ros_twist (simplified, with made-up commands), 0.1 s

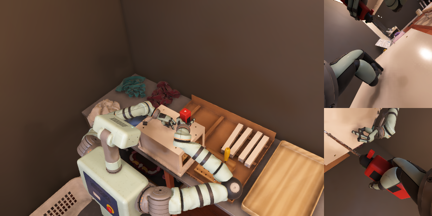R 496 -76 425, 96 -7 -26, 7 100 0, 13, tips 11 19 106, 19 50 100, 4 40 97. L 509 62 244, 16 -45 -88, -29 83 -48, 0, tips 18 -37 67, 15 -41 105, 5 -37 62. Base. Camera -223 -627 1373, 50 52 -69, 65 -75 -9

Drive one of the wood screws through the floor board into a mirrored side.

right_twist: {linear: {x: 0.000, y: 0.000, z: 0.000}, angular: {x: 0.00, y: 0.00, z: 0.00}}
right_gripper: {position: 0.000}
right_thumb: {thumb_x: 0.000, thumb_y: 0.000, thumb_z: 0.000}
right_index: {index_x: 0.000, index_y: 0.000, index_z: 0.000}
right_middle: {middle_x: 0.000, middle_y: 0.000, middle_z: 0.000}
left_twist: {linear: {x: 0.000, y: 0.000, z: 0.000}, angular: {x: 0.00, y: 0.00, z: 0.00}}
left_gripper: {position: 0.000}
left_thumb: {thumb_x: 0.000, thumb_y: 0.000, thumb_z: 0.000}
left_index: {index_x: 0.000, index_y: 0.000, index_z: 0.000}
left_middle: {middle_x: 0.000, middle_y: 0.000, middle_z: 0.000}
cmd_vel: {linear: {x: 0.000, y: 0.000}, angular: {z: 0.00}}
